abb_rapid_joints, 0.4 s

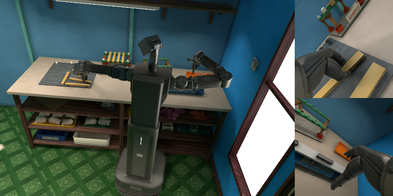R joints 137 79 -120 128 79 -73 50, 451 -300 276, 0 0 -100, 100 0 0, 81, tips 13 -10 103, 18 89 104, 3 90 105, -11 90 102, -24 88 86. L joints 72 94 -108 64 152 -38 -73, 355 667 25, 0 0 -100, -99 12 0, 19, tips 14 -22 104, 17 -54 105, 3 -53 105, -11 -51 102, -23 -49 91. Torso joints 696. Base. Camera -1286 -170 1184, 80 11 -59, 20 -98 8
T_ROB_R: MoveAbsJ [137.0,79.0,-120.5,127.7,78.6,-72.7,50.0], vmax, fine, tool0;
T_ROB_R: g_MoveTo 80.6;
T_ROB_R: Set_thumb [12.5,-10.4,103.3];
T_ROB_R: Set_index [17.7,89.0,104.3];
T_ROB_R: Set_middle [3.3,89.6,105.3];
T_ROB_R: Set_ring [-10.5,89.9,102.2];
T_ROB_R: Set_little [-23.7,87.8,85.8];
T_ROB_L: MoveAbsJ [71.9,94.4,-108.4,63.7,152.4,-37.8,-73.2], vmax, fine, tool0;
T_ROB_L: g_MoveTo 18.7;
T_ROB_L: Set_thumb [13.7,-22.0,104.5];
T_ROB_L: Set_index [17.4,-54.1,104.9];
T_ROB_L: Set_middle [3.2,-52.5,105.4];
T_ROB_L: Set_ring [-10.8,-50.9,102.2];
T_ROB_L: Set_little [-23.2,-49.0,91.4];
Set_torso [695.8];
Set_base [0.0,0.0,0.0];

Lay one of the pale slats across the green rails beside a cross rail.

T_ROB_L: MoveAbsJ [72.2,97.3,-103.0,68.2,143.0,-39.1,-65.3], vmax, fine, tool0;
T_ROB_L: g_MoveTo 4.1;
T_ROB_L: Set_thumb [12.7,-31.6,102.3];
T_ROB_L: Set_index [17.3,-49.0,103.5];
T_ROB_L: Set_middle [3.5,-49.6,104.5];
T_ROB_L: Set_ring [-10.6,-49.3,101.7];
T_ROB_L: Set_little [-23.2,-48.9,91.4];
